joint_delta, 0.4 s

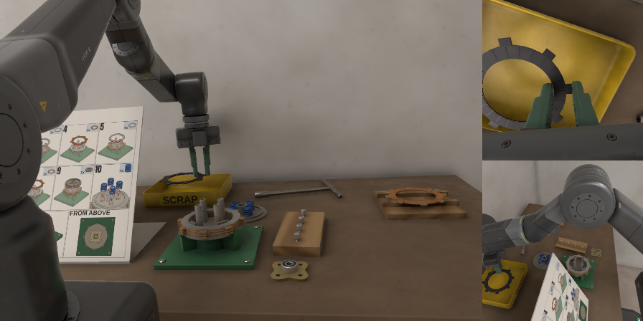R joints -4 70 41 0 69 -19, 772 -17 886, 0 0 -100, 39 -92 0, 21. Torso joints 512. Base. Camera -218 -307 1128, 96 17 -21, 16 -98 -8

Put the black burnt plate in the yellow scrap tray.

R504527489499489491494 B500500500
